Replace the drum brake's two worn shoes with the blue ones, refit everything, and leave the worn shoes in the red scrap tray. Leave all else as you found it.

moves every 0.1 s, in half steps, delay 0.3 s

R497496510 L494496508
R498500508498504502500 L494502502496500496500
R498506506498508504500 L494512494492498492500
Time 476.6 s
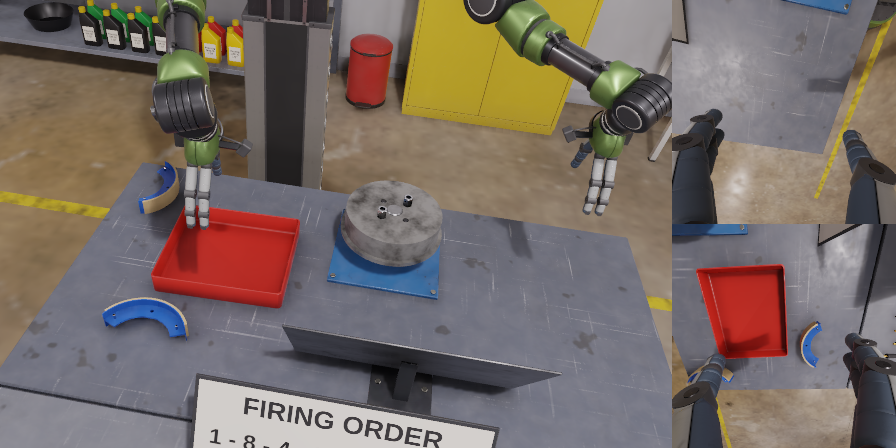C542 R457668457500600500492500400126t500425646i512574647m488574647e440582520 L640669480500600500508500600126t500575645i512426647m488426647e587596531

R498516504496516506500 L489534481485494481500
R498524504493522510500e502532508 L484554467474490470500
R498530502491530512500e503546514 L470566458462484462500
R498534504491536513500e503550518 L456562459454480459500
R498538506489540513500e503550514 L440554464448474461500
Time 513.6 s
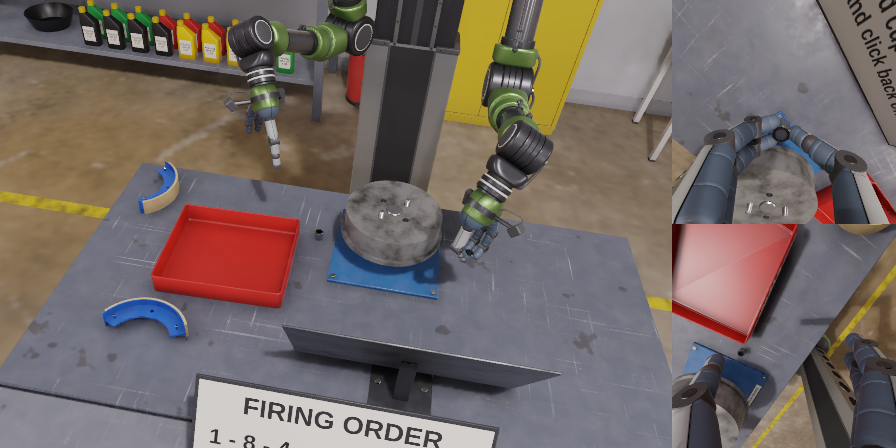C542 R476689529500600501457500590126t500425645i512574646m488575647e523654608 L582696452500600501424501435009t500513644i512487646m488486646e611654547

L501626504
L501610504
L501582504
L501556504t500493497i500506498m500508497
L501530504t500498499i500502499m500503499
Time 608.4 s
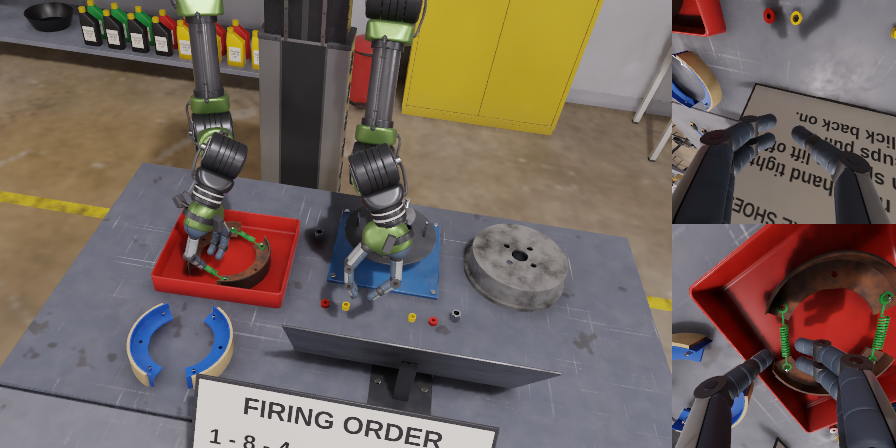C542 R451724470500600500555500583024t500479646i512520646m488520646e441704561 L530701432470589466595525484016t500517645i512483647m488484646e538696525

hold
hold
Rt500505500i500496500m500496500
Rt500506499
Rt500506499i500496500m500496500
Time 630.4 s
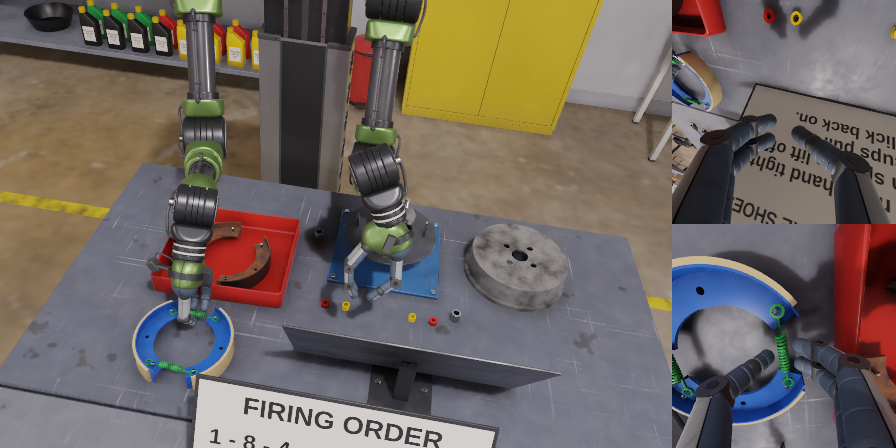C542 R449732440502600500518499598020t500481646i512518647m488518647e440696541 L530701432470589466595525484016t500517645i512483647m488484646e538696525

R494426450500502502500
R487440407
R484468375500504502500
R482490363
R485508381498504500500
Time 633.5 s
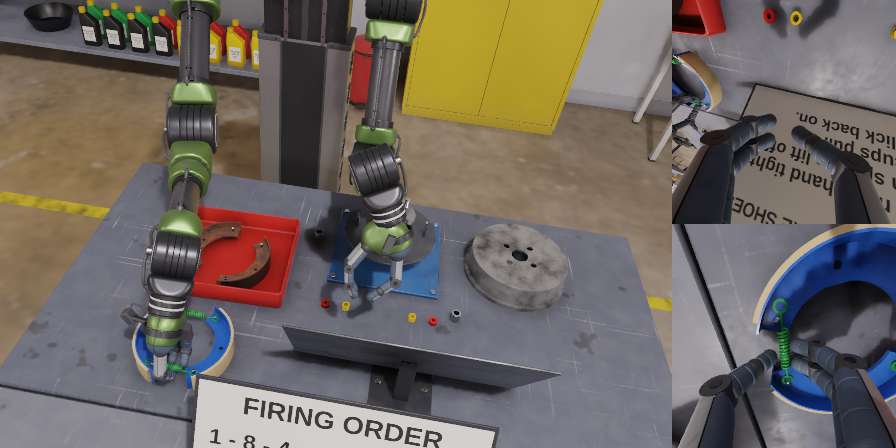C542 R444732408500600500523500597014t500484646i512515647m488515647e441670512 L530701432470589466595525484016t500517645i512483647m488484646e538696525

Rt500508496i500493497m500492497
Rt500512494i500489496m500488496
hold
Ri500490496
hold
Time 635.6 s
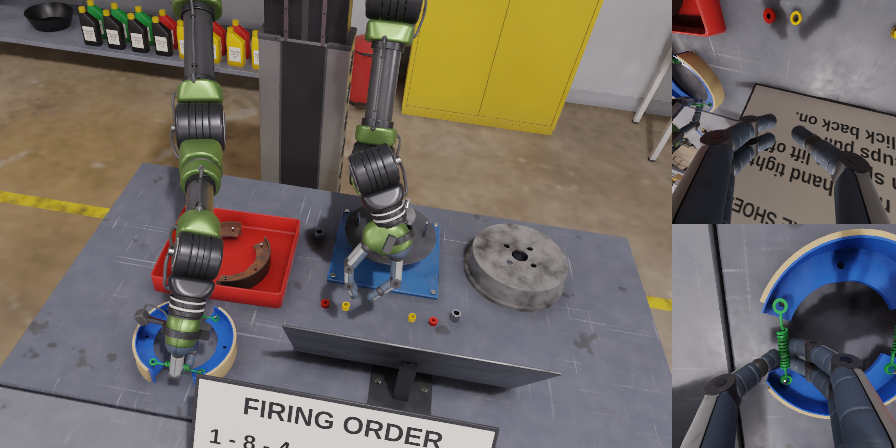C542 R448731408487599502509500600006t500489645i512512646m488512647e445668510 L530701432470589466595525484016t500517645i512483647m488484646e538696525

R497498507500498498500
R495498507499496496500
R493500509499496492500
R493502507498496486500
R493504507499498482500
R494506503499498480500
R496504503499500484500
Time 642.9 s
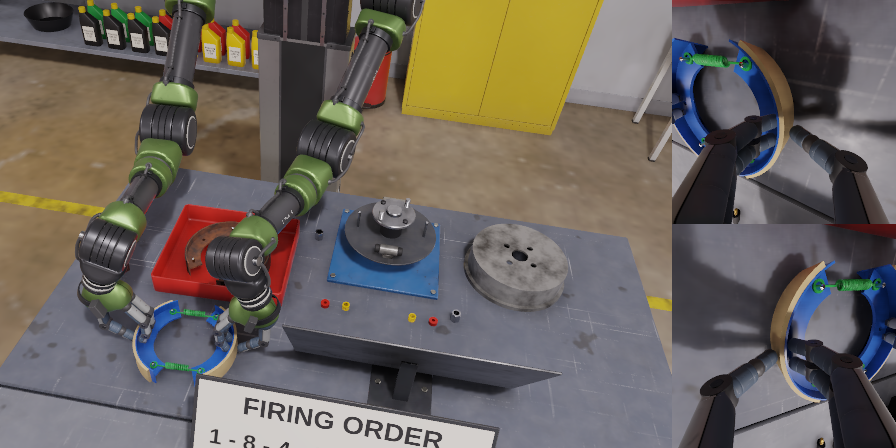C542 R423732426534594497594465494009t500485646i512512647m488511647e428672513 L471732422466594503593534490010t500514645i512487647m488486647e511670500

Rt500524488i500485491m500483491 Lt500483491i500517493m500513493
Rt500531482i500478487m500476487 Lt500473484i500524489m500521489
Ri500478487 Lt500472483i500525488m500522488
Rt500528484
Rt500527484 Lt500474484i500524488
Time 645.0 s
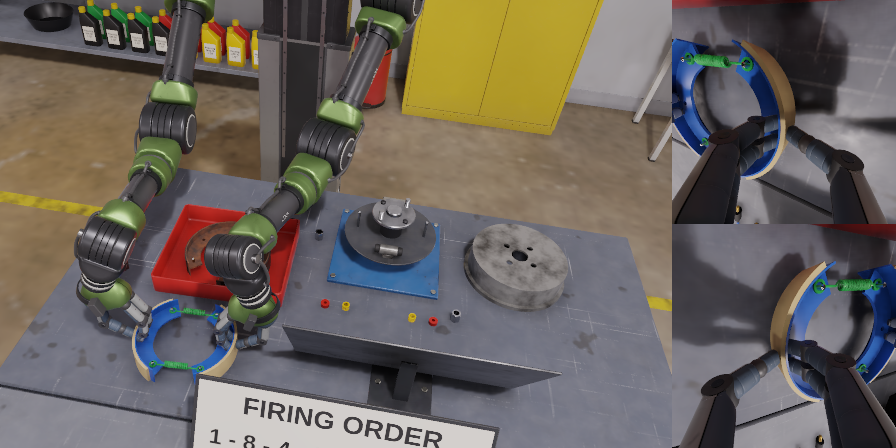C542 R423731426534594497594466494002t500488644i512507646m488508646e428671513 L471730422466594503594534490002t500509644i512490646m488490646e511668500

R501434504e499440492 L503436504e499442494
R501442504e499440492 L503442504e499440494
R501444504e499438492 L503444504e499440494
R501444504e499438492 L501442504e499438494
R501444504e499438492 L501444504e499438494
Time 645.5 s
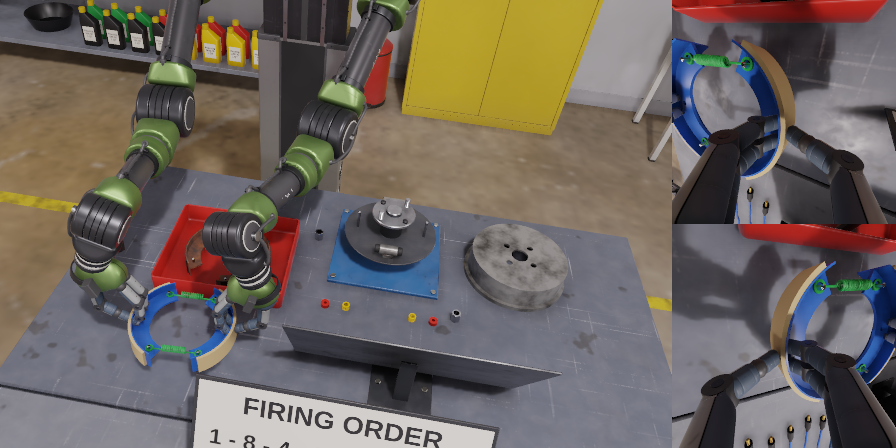C542 R423717426534594497594466494002t500488644i512507646m488508646e428660513 L471717422466594503594534490002t500509644i512490646m488490646e511658501

R501444504e499438492 L501444504e499438494
R501442504e499438492 L503444504e499440494
R501444504e499438492 L503444504t500475486m500523488e499440494
R503444504e499438492 L503444504e499440494
R503446504e499438492 L503446504e499440494
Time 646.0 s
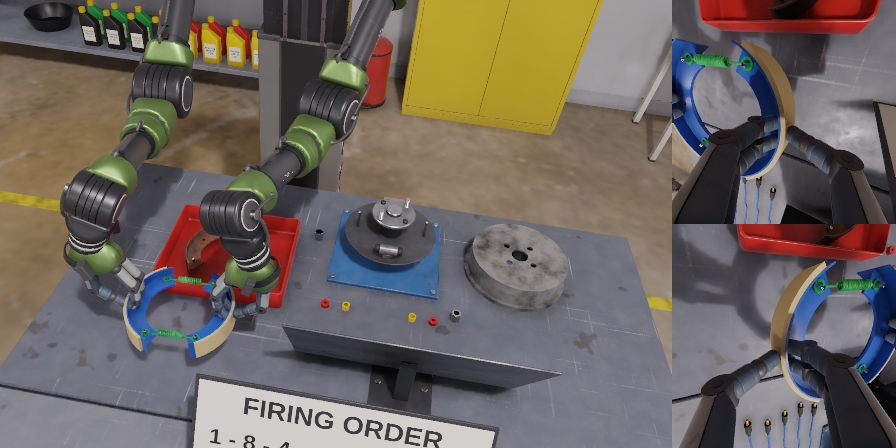C542 R423706426534594497594466494002t500488644i512507646m488508646e428649513 L471706422466594503594534490002t500509644i512490646m488490646e511647501

R503442504e499438492 L503444504e499440494
R501442504e499438492 L503442504e499440494
R501442504e499438492 L503442504e499440494
R501446504e499438492 L503444504e499440494
R501446504t500526486i500477487m500476487e499438492 L503446504e499440494
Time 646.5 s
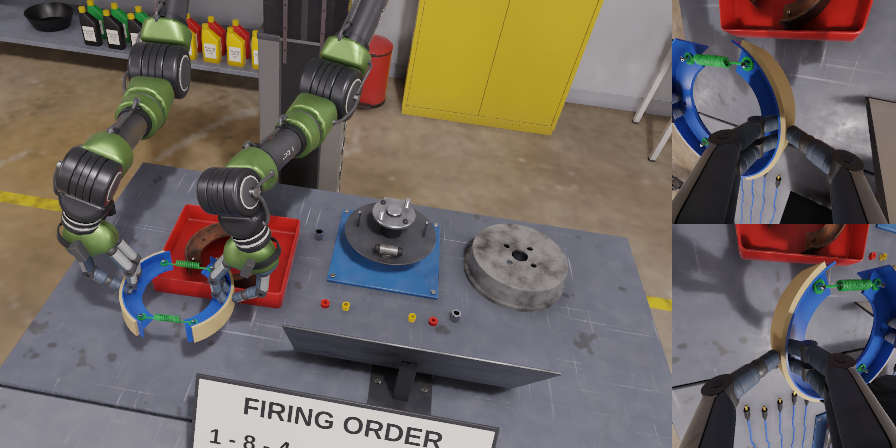C542 R423695426534594497594466494002t500488644i512507646m488508646e428638513 L471695422466594503594534490002t500510644i512490646m488490646e511635501

R501450504e499438492 L503450504e499438494
R501456504e499440492 L503458504e499440492
R501470504e499454492 L503470504e497454492
hold
hold
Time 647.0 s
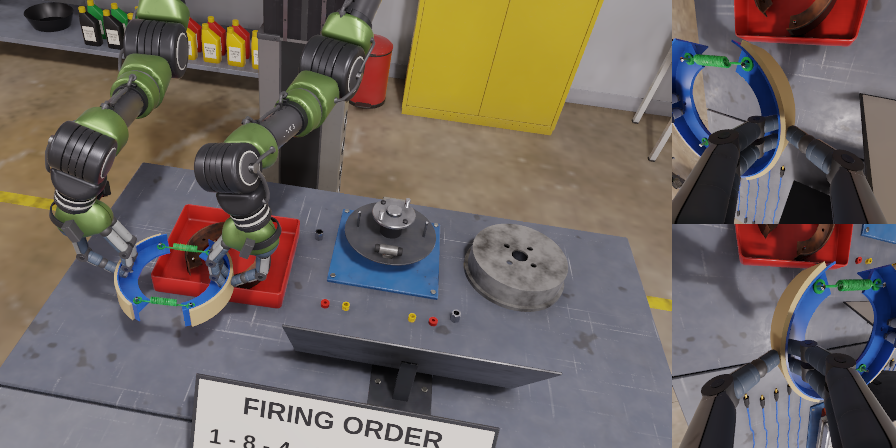C542 R423684426534594497594466494002t500488644i512507646m488507646e428627513 L471684422466594503594534490002t500510644i512490646m488490646e511624501

hold
R511496529498502500500 L510496527496500501500
R522498559496504501500 L521498553494502501500
R535508594492504499500 L535508590492502501500
R545512614490504500500 L542512609490502502500
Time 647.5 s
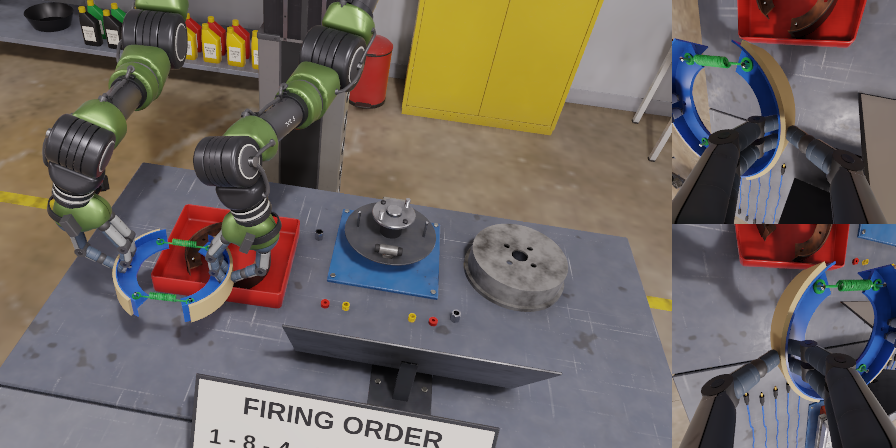C542 R423682426534594497594466494002t500488644i512507646m488507646e428622513 L471682422466594503594534490002t500510644i512490646m488490646e511620500

R548516624490506500500 L548516622490502502500
R549514626490506500500 L548514622490502504500
R548512624492506499500 L548512620492502503500
R548510624492504501500 L547510618492502503500
R548508624492504501500 L547508618492504501500
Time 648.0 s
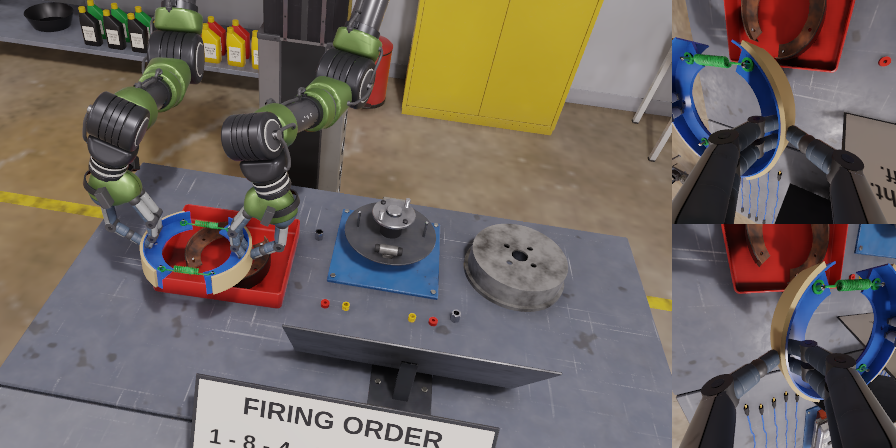C542 R431685446533594490594466493002t500488644i512507646m488507646e432641533 L478685441466594497593533487002t500510644i512490646m488490646e518639519

R548506624492502501500 L548506620492504501500
R549504626494502499500 L548504620492504501500
R547504626494504499500 L548504620492504501500
R546504624492504499500 L547506618492504501500
R544506619492504501500 L545506612494504501500
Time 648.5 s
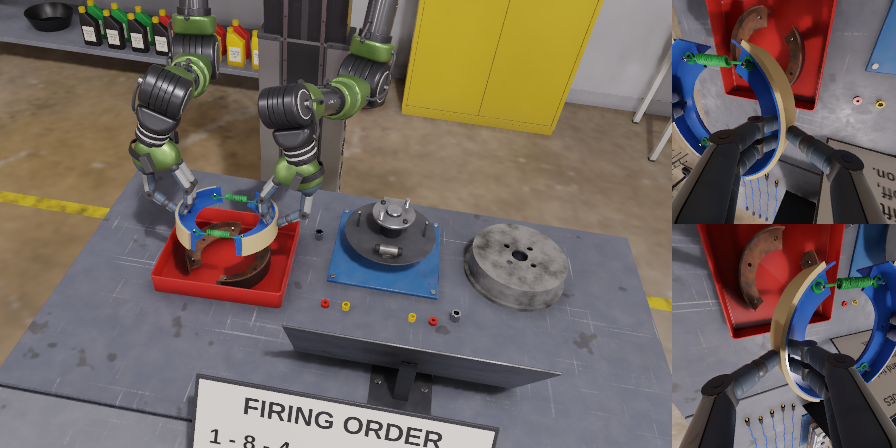C542 R441687472532593483594466492002t500488644i512507646m488507646e436654560 L488687466465593492593534483002t500510644i512490646m488490646e530653544

R539504601 L538504595494504501500
R529502580496502499500 L530502574m500523487
R518500548 L519500543
hold
L501498506
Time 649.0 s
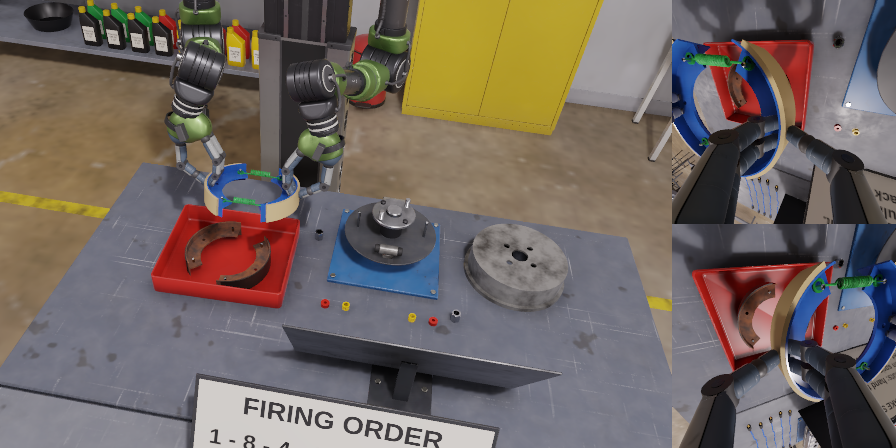C542 R451689496531592477594467491002t500488644i512507646m488507646e434657587 L498689489464592488592533478002t500510644i512490646m488490646e543657568

hold
hold
hold
hold
hold
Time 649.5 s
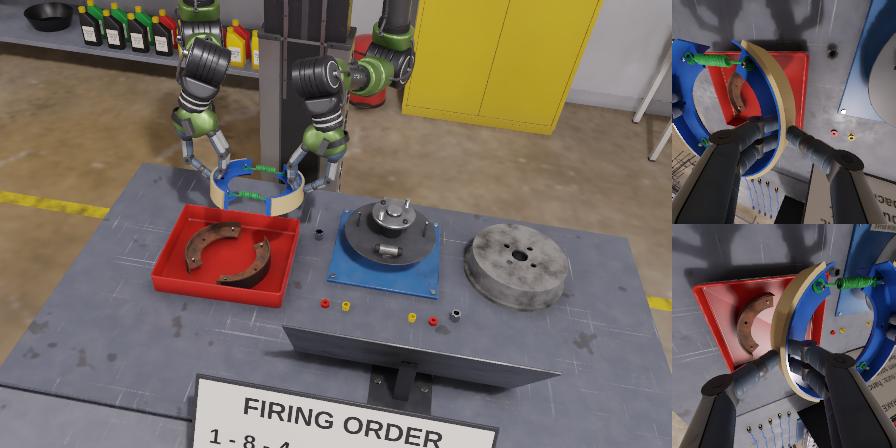C542 R452689500531592476594466491002t500488644i512507646m488507646e433657593 L499689493464592488592533478002t500510644i512490646m488490646e547657574

R501498504 L501498504
L500500502
hold
hold
hold
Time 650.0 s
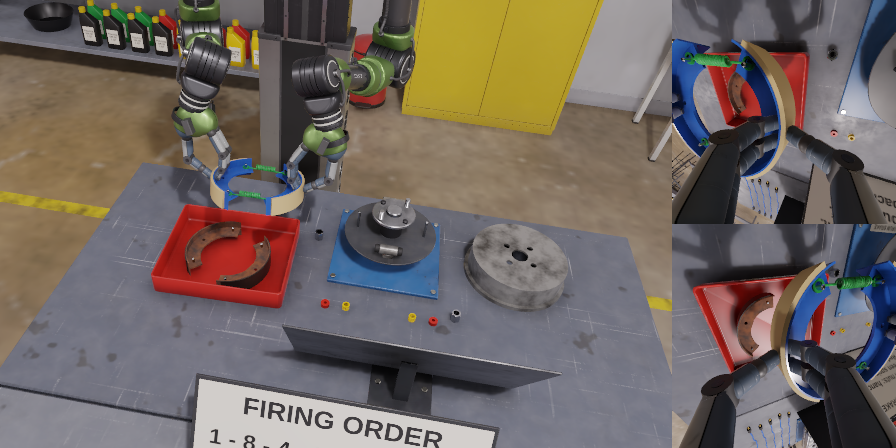C542 R452689500531592476594466491002t500488644i512507646m488507646e433657593 L499689493464592488592533478002t500510644i512490646m488490646e547657574

L501496504
B499506500
B497515500
B495527500
R511496502 B492537501
B490547501
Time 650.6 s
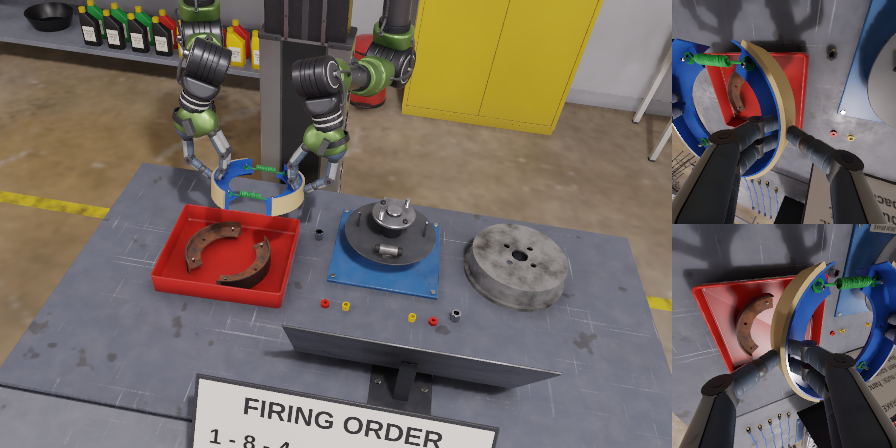C542 R452690500531592476594466491002t500488644i512507646m488507646e434657593 L499690493464592488592533478002t500510644i512490646m488490646e548657574

B489554501
L505496503498500502500 B489559501
Lt500476487m500524486 B488561501
R496498503500500500500 B487562501
B487562501
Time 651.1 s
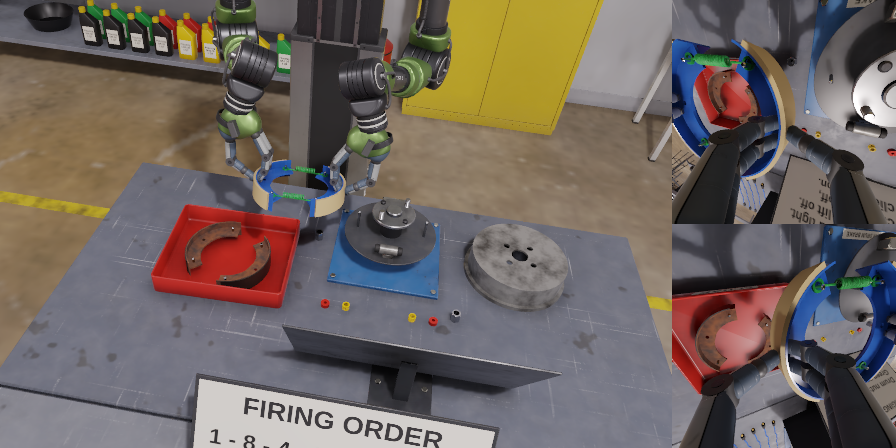C542 R474689501531592476594466491002t500488644i512507646m488507646e455657593 L521689494464592488592533478002t500510644i512490646m488490646e569657575

R499496504 B488559501
B490554501
B491547501
Rt500525486i500476486m500475486 B492539501
B494529500
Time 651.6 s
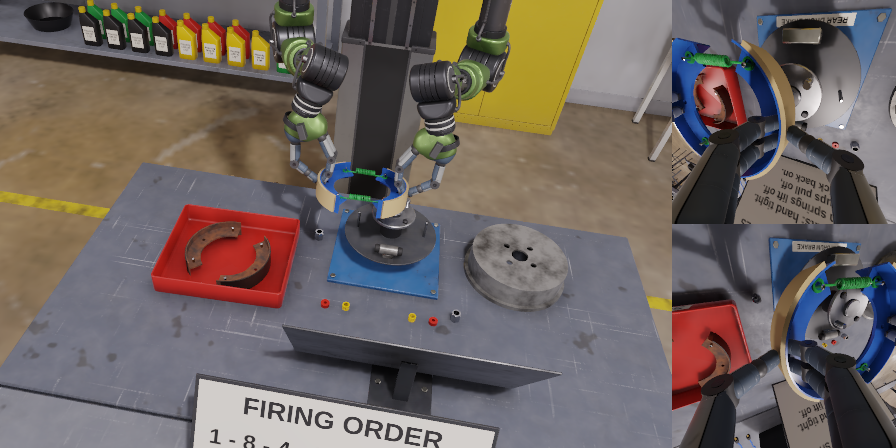C542 R511689503531592477594466492002t500488644i512507646m488507646e488657595 L558689495463592487592533478002t500510644i512490646m488490646e602657577

B496519500
hold
hold
hold
hold
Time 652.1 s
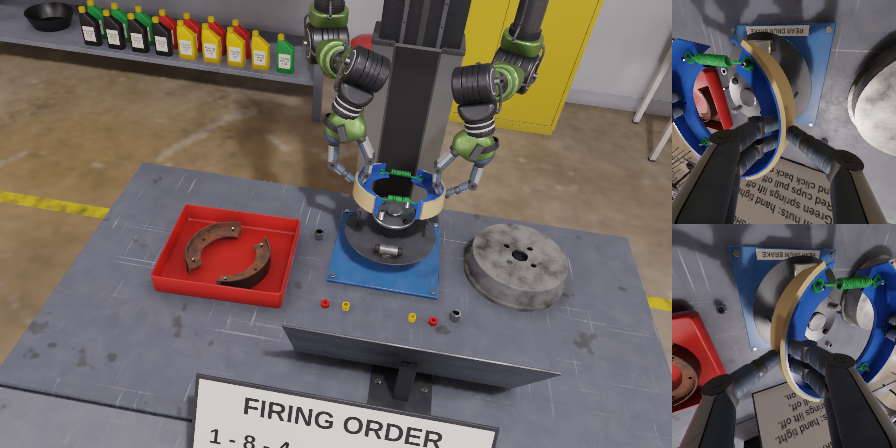C542 R529689503531592477594467492002t500488644i512507646m488507646e508657595 L576689496463592487592534479002t500510644i512490646m488490646e622657577

hold
hold
R504516499506500499500 L506518499506500501500
R501538496514500498500 L501538496514500498500
R497558492522500497500 L498558490522500497500
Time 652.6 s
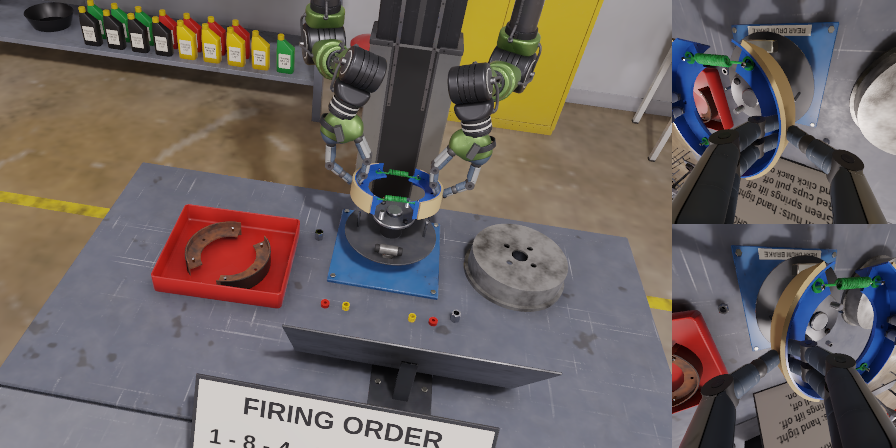C542 R527690503531592477594466492002t500488644i512507646m488507646e508657595 L574689496464592487592533479002t500510644i512490646m488490646e622657578

R497564490523500494500 L496564488524500496500
R497560492521502495500 L497560490522502497500
R499548494518502497500 L499548494518502497500
R500530500 L502528498
R500514502506500499500 L502514502
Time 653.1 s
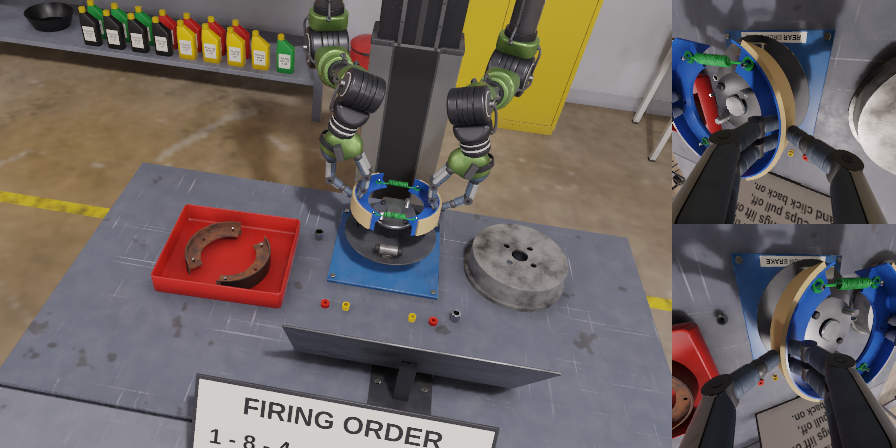C542 R528700502533594488593466488002t500488644i512507646m488507646e509657590 L575700494465594498592534483002t500510644i512490646m488490646e619657573

hold
R500498502
hold
hold
hold
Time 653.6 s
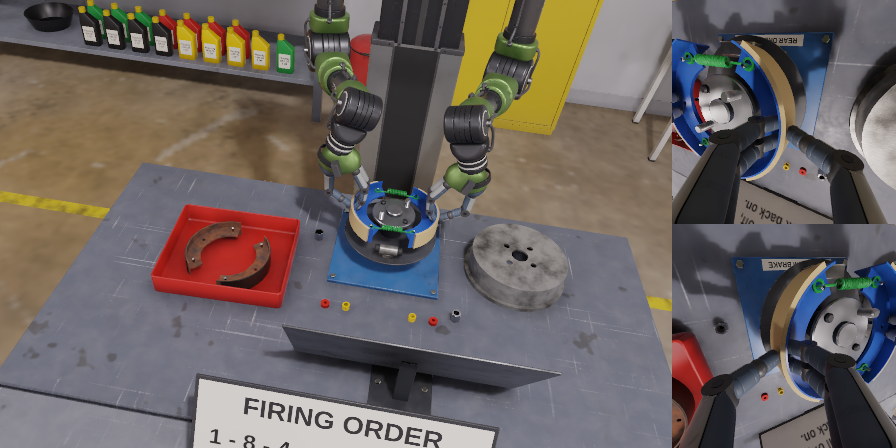C542 R528705501534594494593466485002t500488644i512507646m488507646e510657586 L575705494466594504593534484002t500510644i512490646m488490646e617657570

hold
hold
hold
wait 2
R498496500
L500496500
